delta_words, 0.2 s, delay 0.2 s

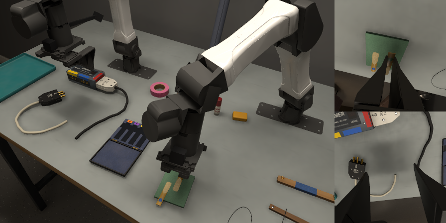R -255 420 676, 1 100 1, 87 -1 -49, 75. L 42 528 375, -11 97 -23, 93 2 -38, 10. Camera 575, 0 67 74, 100 0 0

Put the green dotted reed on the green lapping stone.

R right 0 tipaway 0 L right 4 down 11 near 7 tipaway 0 close 3
